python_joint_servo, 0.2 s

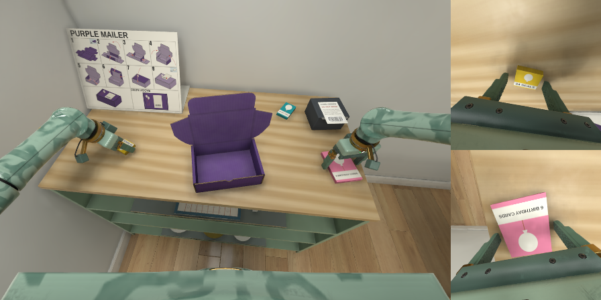R joints 85 53 -119 78 106 -61 36, 476 -404 817, 1 -2 -100, -14 99 -2, 110. L joints 38 45 -38 72 82 -74 -1, 549 376 824, 32 -19 -93, 51 86 -1, 71. Torso joints 374. Base. Head 0 55. Camera 127 0 1399, 57 0 -82, 0 -100 0
right.servo_j([1.486, 0.921, -2.083, 1.362, 1.856, -1.067, 0.624])
right.gripper.move(0.110)
left.servo_j([0.664, 0.783, -0.656, 1.260, 1.439, -1.288, -0.013])
left.gripper.move(0.071)
torso.move(0.374)
base.move(0.000, 0.000, 0.000)
head.move(0.002, 0.961)

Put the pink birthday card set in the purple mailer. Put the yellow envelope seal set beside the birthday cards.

right.servo_j([1.454, 0.906, -2.077, 1.332, 1.847, -1.039, 0.608])
left.servo_j([0.657, 0.764, -0.659, 1.228, 1.420, -1.260, -0.039])
